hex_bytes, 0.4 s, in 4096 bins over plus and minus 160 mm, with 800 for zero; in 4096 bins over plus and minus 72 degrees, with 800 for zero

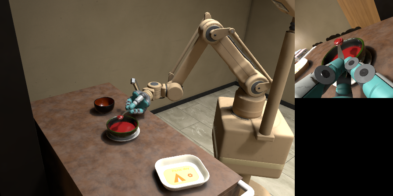R -58 570 989, -49 -2 -87, -44 87 23, 0, tips 0 -7 118, 9 5 119, -10 6 120. Camera 1570, 1 46 89, 100 -3 0

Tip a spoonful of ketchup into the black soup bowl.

97D8A96E5800800800EAD800800800800800800800800800
